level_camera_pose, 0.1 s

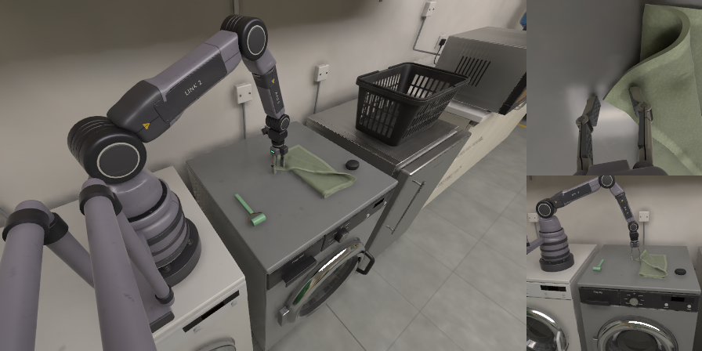R 58 557 692, 6 100 6, 68 -8 73, 38. Camera 575, 0 66 75, 100 0 0
R514639423506600506568492573038

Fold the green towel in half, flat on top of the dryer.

R515639424506600506568492573038
